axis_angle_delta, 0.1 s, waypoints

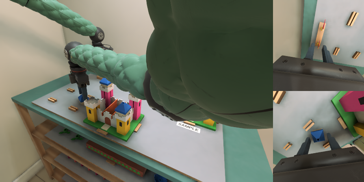R 671 354 62, 0 0 -100, -47 -88 0, 56. L 934 469 87, 0 0 -100, -100 -1 0, 26. Base. Camera 259 -134 441, 78 37 -51, 46 -89 5

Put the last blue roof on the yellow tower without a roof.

right position: 0.0 0.1 -2.1; rotation: -0.02 1.00 -0.01 0.6
left position: -0.1 0.1 -2.8
base: 0.0 0.0 0.0
